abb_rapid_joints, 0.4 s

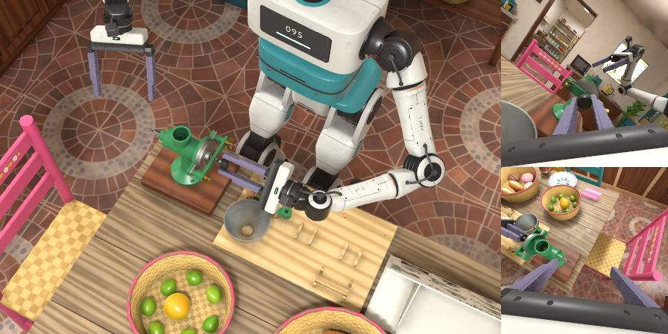R joints 63 61 -26 114 -94 102 18, 477 -293 279, 43 25 -87, 44 -90 -5, 128. L joints 29 39 -42 99 -48 47 -34, 456 -3 164, 10 -99 0, -66 -7 75, 32. Torso joints 315. Base. Camera 1127 524 1664, -41 -27 -87, -55 84 -1
T_ROB_R: MoveAbsJ [63.4,61.1,-26.4,113.6,-94.0,102.4,17.9], vmax, fine, tool0;
T_ROB_R: g_MoveTo 128.0;
T_ROB_L: MoveAbsJ [28.9,38.8,-41.6,98.9,-48.3,46.8,-33.6], vmax, fine, tool0;
T_ROB_L: g_MoveTo 32.1;
Set_torso [314.7];
Set_base [0.0,0.0,0.0];

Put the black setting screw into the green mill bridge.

T_ROB_L: MoveAbsJ [29.1,38.5,-41.9,98.9,-48.6,46.5,-33.4], vmax, fine, tool0;
T_ROB_L: g_MoveTo 22.2;
